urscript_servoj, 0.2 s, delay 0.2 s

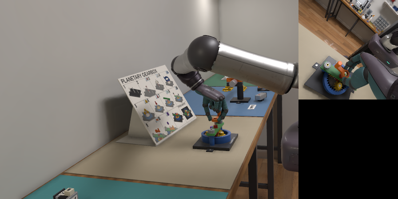R joints -28 69 -75 84 33 96 120, 459 -156 100, -1 -3 -100, -98 -21 2, 20, tips 15 26 125, 24 62 126, 6 61 125, -10 43 56, -22 42 50. Torso joints 683. Camera -91 1127 467, 54 -82 -20, -84 -53 -8
servoj([-0.4889, 1.1972, -1.3160, 1.4588, 0.5714, 1.6755, 2.0868])
rq_move(201)
set_thumb([0.015, 0.026, 0.125])
set_index([0.024, 0.062, 0.126])
set_middle([0.006, 0.061, 0.125])
set_ring([-0.010, 0.043, 0.056])
set_little([-0.022, 0.042, 0.050])
set_torso([0.683])

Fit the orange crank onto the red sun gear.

servoj([-0.4858, 1.2251, -1.2960, 1.4675, 0.5959, 1.6463, 2.0950])
rq_move(240)
set_thumb([0.016, 0.040, 0.121])
set_index([0.023, 0.055, 0.123])
set_middle([0.006, 0.055, 0.122])
set_ring([-0.010, 0.044, 0.055])
set_little([-0.021, 0.042, 0.050])
